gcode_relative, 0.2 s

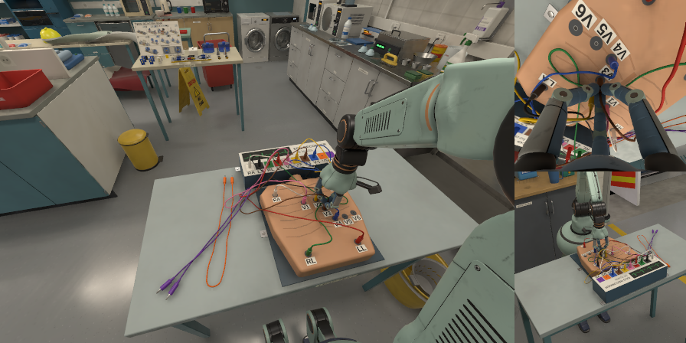R 345 -97 99, -1 1 -100, -26 97 1, 2, tips 0 -10 146, 8 5 147, -7 4 145. Base. Head -13 46. Camera 57 192 587, 68 -16 -72, -22 -97 0

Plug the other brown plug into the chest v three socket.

G91 G1 X0.0 Y0.0 Z0.0 A0.0 B0.0 C0.0 S22.8
M100 (thumb) 0.0 -10.1 2.2
M100 (index) 11.6 6.3 3.1
M100 (middle) -10.8 6.4 3.1
